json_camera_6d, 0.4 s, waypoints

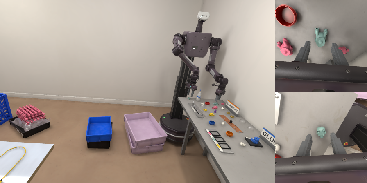R 588 37 1684, -8 92 38, -48 -37 80, 42. L 854 88 1602, -8 92 39, 80 -17 57, 48. Base. Camera 690, 8 -92 -38
{"right": {"position": [0.588, 0.037, 1.684], "rotation": [-0.875, 0.118, -0.469, -0.477, -0.374, 0.796], "gripper": 0.042}, "left": {"position": [0.854, 0.088, 1.602], "rotation": [-0.595, -0.354, 0.722, 0.800, -0.172, 0.575], "gripper": 0.048}, "base": [0.000, 0.000, 0.000]}

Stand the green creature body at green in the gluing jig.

{"right": {"position": [0.586, 0.074, 1.700], "rotation": [-0.875, 0.118, -0.469, -0.477, -0.374, 0.796], "gripper": 0.042}, "left": {"position": [0.852, 0.127, 1.616], "rotation": [-0.595, -0.354, 0.722, 0.800, -0.172, 0.575], "gripper": 0.048}, "base": [0.000, 0.000, 0.000]}
